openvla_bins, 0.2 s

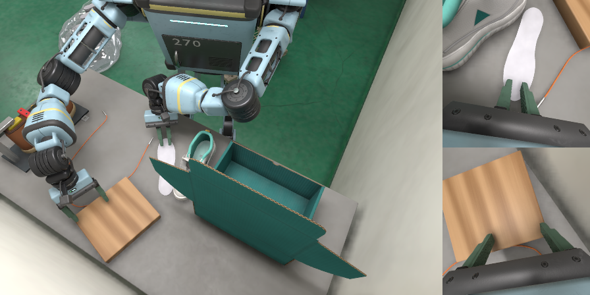R -409 187 899, 22 72 66, -77 54 -33, 92. L -203 -21 1052, 4 86 50, -99 11 -10, 18. Base. Camera 1747, 3 -50 -87

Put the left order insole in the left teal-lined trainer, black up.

123 116 126 132 123 125 213 128 126 129 127 138 146 43 128 128 128
